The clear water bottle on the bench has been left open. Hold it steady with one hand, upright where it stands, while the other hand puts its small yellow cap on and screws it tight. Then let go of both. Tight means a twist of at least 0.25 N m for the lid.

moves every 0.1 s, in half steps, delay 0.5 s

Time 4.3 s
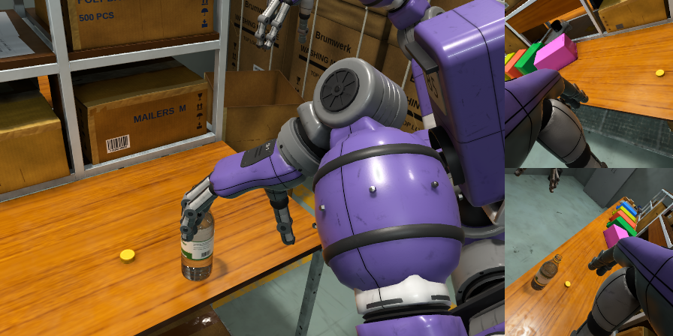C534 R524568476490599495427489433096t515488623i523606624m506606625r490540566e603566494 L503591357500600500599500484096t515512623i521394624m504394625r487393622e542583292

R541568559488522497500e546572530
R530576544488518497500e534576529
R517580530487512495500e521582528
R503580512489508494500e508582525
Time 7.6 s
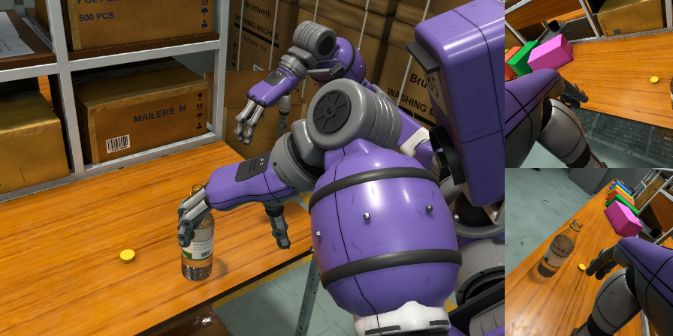C534 R513616460491599492422488439081t515498624i523592626m506596625r490540566e586617509 L502595359501599512599500484096t515512623i521394624m504394625r487393622e543586289

R393558444501484502500t500504500 L476566521554498494500
R394562446499484503500t500506500i500496500m500496500r500500499 L475566522556496493500
R402564449499484503500t500501500i500499500m500499500r500500499 L476568526556496493500
R412562453501486502500t500501500i500501500m500501500r501500500 L477568527554498494500
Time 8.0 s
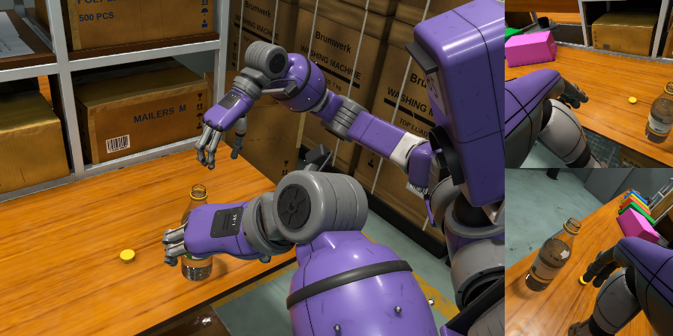C534 R492626449492599491430488429057t515510624i524581626m506582625r490540566e567622500 L497607364506588547599501486096t515512623i521394624m504394625r487393622e547600279

R427560457501490502500t500499500r500500501 L477568532554498494500e508532494
R438558463501492502500i500501500 L476570536554496494500
R457550475501494502500 L480564539550496494500
R472544481 L484560544545498494500e471556523
